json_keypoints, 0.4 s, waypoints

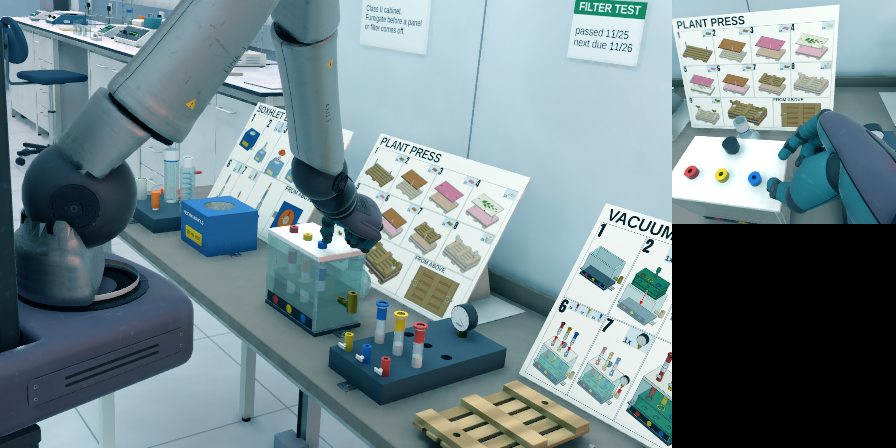R 559 48 952, 26 60 -76, 91 -42 -2, 13, tips 15 27 124, 15 66 125, 6 43 74, -10 40 66, -21 39 59. Base. Camera -375 -707 1340, 74 61 -29, 65 -76 7
{"arm": {"points": [528.2, -24.7, 1042.7, 544.3, 54.5, 952.5, 574.0, 40.9, 951.7], "thumb": [15.1, 27.2, 124.2], "index": [15.2, 66.3, 125.4], "middle": [6.4, 43.5, 74.2], "ring": [-9.7, 40.2, 65.7], "little": [-21.4, 39.1, 59.3]}, "base": [0.0, 0.0, 0.000]}

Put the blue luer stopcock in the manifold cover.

{"arm": {"points": [441.6, -67.6, 1006.5, 495.2, -5.8, 917.1, 515.1, -32.3, 916.8], "thumb": [15.2, 26.9, 124.3], "index": [14.9, 66.8, 125.5], "middle": [6.3, 43.5, 74.5], "ring": [-9.8, 40.4, 65.2], "little": [-21.2, 39.1, 59.4]}, "base": [0.0, 0.1, 0.000]}
